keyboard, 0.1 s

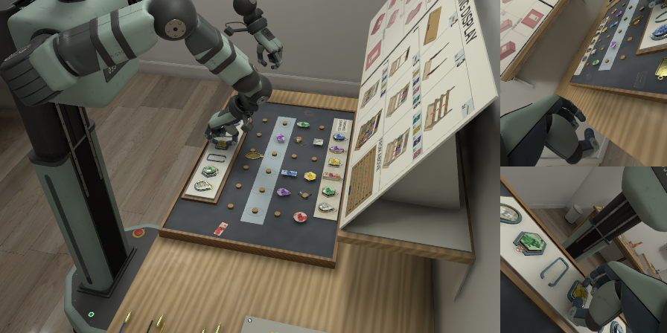R -93 768 983, 1 100 0, -96 1 28, 11, tips 14 23 90, 15 56 91, 6 37 55, -8 36 48. L 40 722 1304, 0 100 1, -80 0 61, 7, tips 15 -25 91, 15 -54 92, 5 -36 63, -8 -34 55. Base. Camera 805, -2 65 76, 100 3 0

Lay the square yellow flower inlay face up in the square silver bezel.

R> x1 thumb 0 -1 0 index 0 2 1
